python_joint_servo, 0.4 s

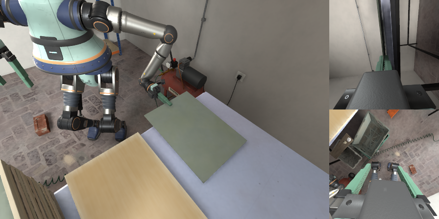R joints 104 3 -81 80 -78 102 -101, 409 39 244, 0 0 -100, 0 -100 0, 80. L joints -29 81 -54 111 -54 -103 61, 235 555 12, 73 68 -1, -3 1 -100, 2. Torso joints 256. Camera 781 528 594, -66 0 -75, -6 100 6
right.servo_j([1.819, 0.061, -1.412, 1.391, -1.353, 1.781, -1.768])
right.gripper.move(0.080)
left.servo_j([-0.508, 1.407, -0.950, 1.944, -0.939, -1.790, 1.066])
left.gripper.move(0.002)
torso.move(0.256)

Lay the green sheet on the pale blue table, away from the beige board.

left.servo_j([-0.504, 1.394, -0.950, 1.929, -0.945, -1.784, 1.068])
left.gripper.move(0.000)
